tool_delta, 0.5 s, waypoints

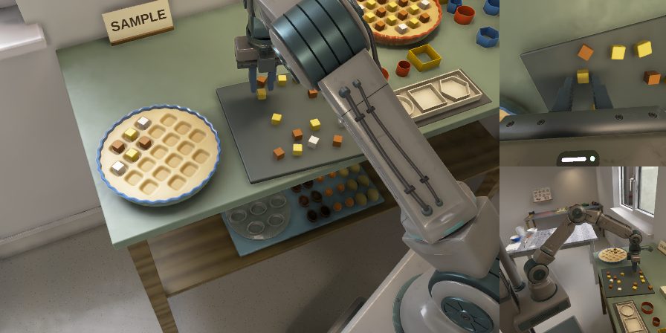R 30 779 779, -1 100 0, 99 1 15, 26. Camera 829, 0 81 58, 100 -1 0

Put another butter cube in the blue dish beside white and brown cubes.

R501500516500500499493
